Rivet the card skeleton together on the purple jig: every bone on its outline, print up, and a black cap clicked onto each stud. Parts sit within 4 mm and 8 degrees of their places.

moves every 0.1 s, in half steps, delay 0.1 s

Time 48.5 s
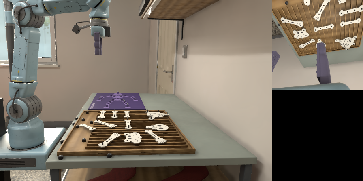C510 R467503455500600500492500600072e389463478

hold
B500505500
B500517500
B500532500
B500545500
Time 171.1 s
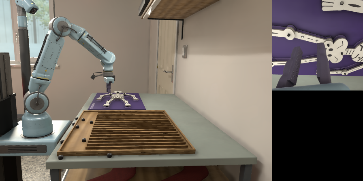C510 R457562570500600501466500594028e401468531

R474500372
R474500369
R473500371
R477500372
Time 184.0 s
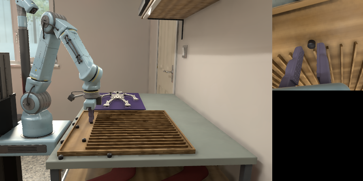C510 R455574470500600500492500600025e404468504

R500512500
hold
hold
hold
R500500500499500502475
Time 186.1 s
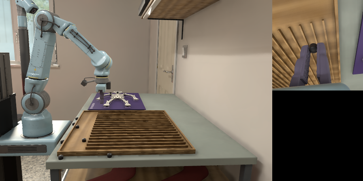C510 R461562505499600499492500600013e394465513

R524500624
R522500623
R523500625
R524500624
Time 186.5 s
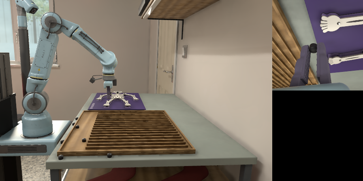C510 R466562532500600500491501600013e397466519

R524500624
R524500621
R524500624e535522559
R524500624
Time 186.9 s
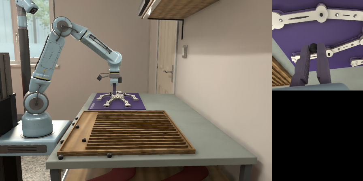C510 R471562559500600500491500600013e405469529

R522500623
R524500624
R523500625
R524500624
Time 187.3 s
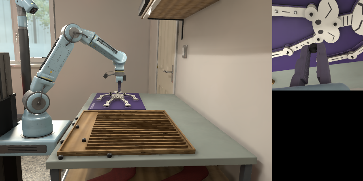C510 R476562586500600500491500600013e413475543

R524502624
R521506614
R517510593
R513516565
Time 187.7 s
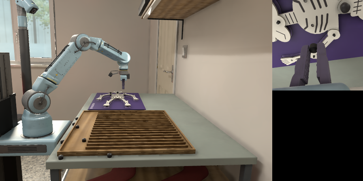C510 R480562612500600500491500600013e421486558

R508524539
R505520516
hold
R500502500
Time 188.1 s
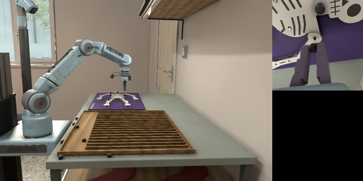C510 R482567619500600500491500600013e424493565

hold
hold
R500510500
R499518502
R499520502
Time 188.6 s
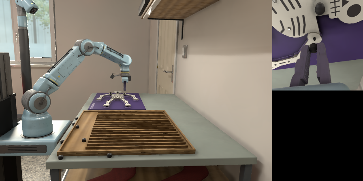C510 R482567619500600500491500600013e424493565

R500516500
R500514500
R500514500
R500518500
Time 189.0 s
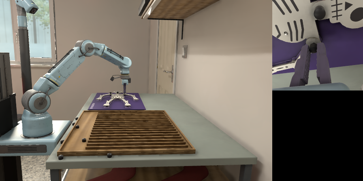C510 R481571619500600500491500600013e425494566

R500520500
R500524500
R500530500
hold
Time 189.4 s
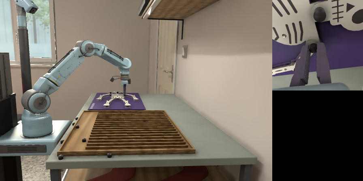C510 R481573620501600500491500600013e425495566

hold
R500514500
R500504500
R500500500
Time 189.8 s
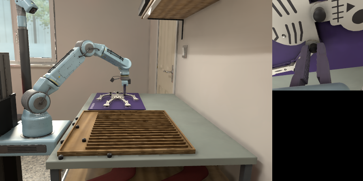C510 R481573620501600500491500600013e425495566

hold
hold
R500500500500500500515
hold
hold
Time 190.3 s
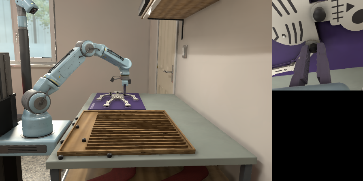C510 R481573620500600500491500600016e425495566

hold
hold
R499498502
R499494504
R499482504
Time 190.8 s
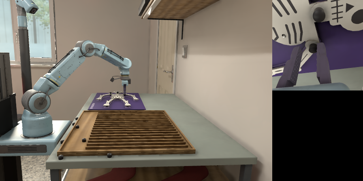C510 R481572620500600500491500600028e425495566

R500470497
R494460478
R488458450
R479468416
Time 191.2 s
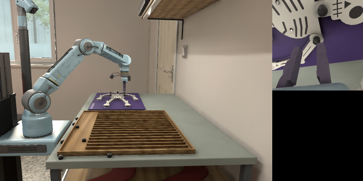C510 R480566617500600500491500600028e423492564

R472482391
R468492380
R466496379
R468500377
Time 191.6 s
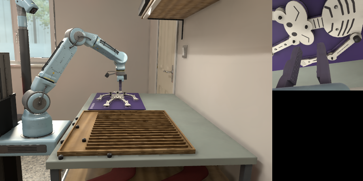C510 R475562594500600500491500600028e416479550

R468500377
R468500377
R466500379
R468500380
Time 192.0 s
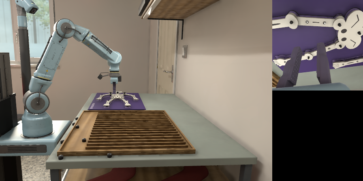C510 R468562567500600501491499600028e406470535

R468500377
R468500377
R468500380
R469500379
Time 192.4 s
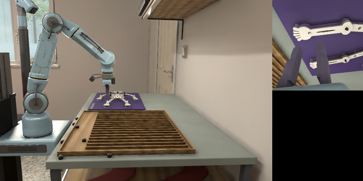C510 R461562540500600500491500600028e396466523

R468502377
R468502380
R468500380
R472500378
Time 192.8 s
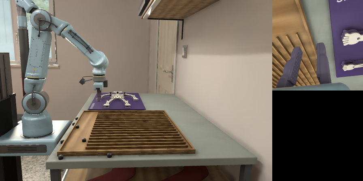C510 R454562514500600501491500600028e388463515

R476500376
R472500381
R465500381
R464500379
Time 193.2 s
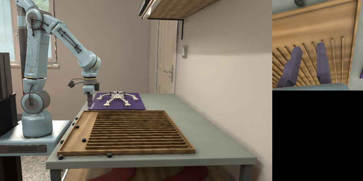C510 R448562488500600500491500600028e385463511

R468500380
R470500387
R474502399
R480510424
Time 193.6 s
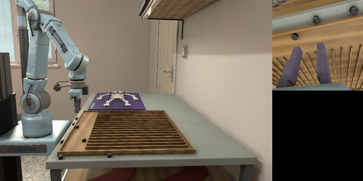C510 R441562462500600500491500600028e388464507

R489516452
R497512478
hold
R500500500
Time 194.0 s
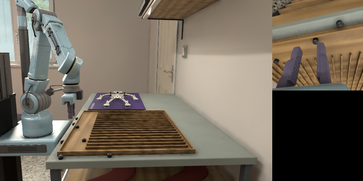C510 R438564453500600500491500600028e394465503

hold
R502502501500500500497
R513516502
R522530504
R525538504
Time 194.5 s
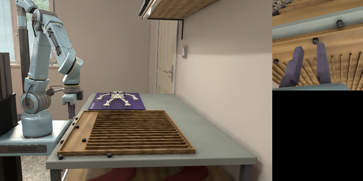C510 R439566453500600500491500600025e396466503

R518538503
R512532501
R504524501
R500516500
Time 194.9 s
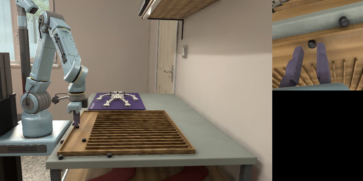C510 R443574454500600500491500600025e403468501

R500512500
R500506500
hold
hold
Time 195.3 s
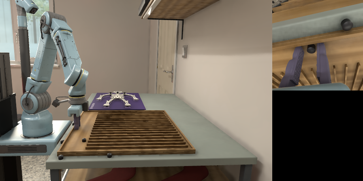C510 R444576454500600500491500600025e405469500

R500500500500502500475
hold
hold
hold
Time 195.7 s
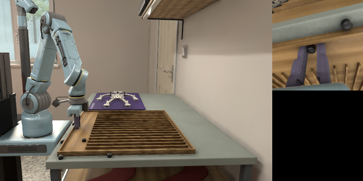C510 R444576454500600500492500600013e405469500

hold
hold
R500496500
R500484500
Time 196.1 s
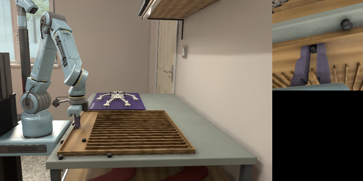C510 R444576454500600500492500600012e405469500

R499468504
R501452526
R502444554
R499452590
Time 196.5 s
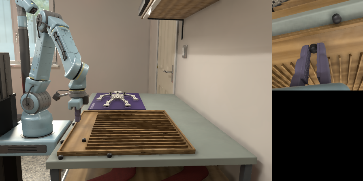C510 R444568458500600500492500600012e400467502

R503468618
R519482627
R536492628
R540500629
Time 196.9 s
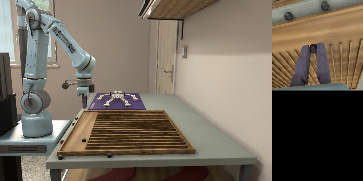C510 R446562483500600499492501600012e385463509

R532500630
R521500631
R511500634
R498500634
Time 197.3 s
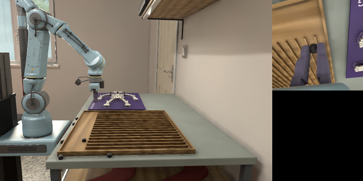C510 R452562511500600499492501600012e385463513

R487500633
R472502632
R465502629
R469500630
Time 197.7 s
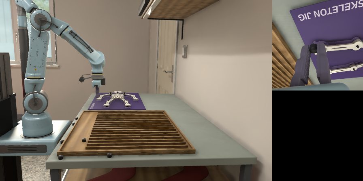C510 R448562540500600500492500600012e384463517

R481500631
R494502634
R500500636e541516562
R503500638
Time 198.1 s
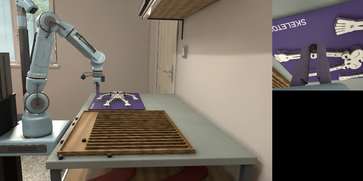C510 R444562568500600500492500600012e389464524

R503502635
R503508615
R502514597
R502520564
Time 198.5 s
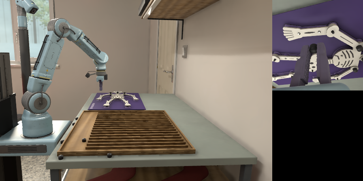C510 R444563595500600500492500600012e397469539

R503524532
R502516511
hold
hold
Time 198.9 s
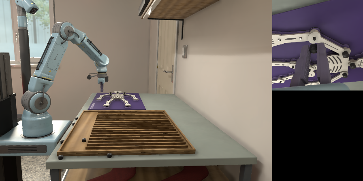C510 R444566602500600500492500600012e401472546

hold
R500508500
R499518502
R499520502
R500516500
